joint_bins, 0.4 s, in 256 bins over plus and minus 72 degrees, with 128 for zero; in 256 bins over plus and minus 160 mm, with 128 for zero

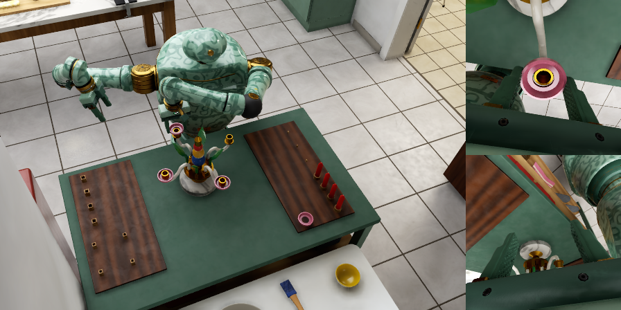R joints 119 100 -55 123 -110 152 82, 299 -392 241, 8 33 -94, -97 25 0, 70. L joints 122 -13 -73 88 -122 131 68, 363 -128 186, 1 2 -100, 19 -98 -2, 54. Torso joints 177. Base. Camera 1566 -136 1509, -61 12 -78, 14 99 4

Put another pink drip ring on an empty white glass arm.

128 128 128 128 128 128 128 163 127 128 127 129 128 127 129 103 128 128 128 128
